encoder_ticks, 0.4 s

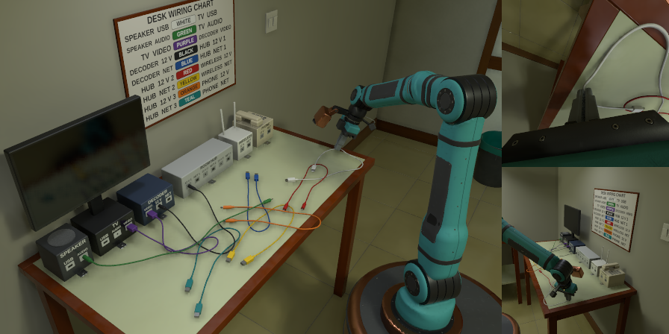R joints 81 3 115 23 61 -91, 234 -574 27, 35 0 -94, 1 100 0, 3. Base. Camera 723 928 915, -8 -84 -54, -100 9 0
2965,2077,3356,2312,2742,1011,3,0,0,2048

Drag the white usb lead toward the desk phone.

2962,2076,3360,2312,2735,1022,0,0,0,2048
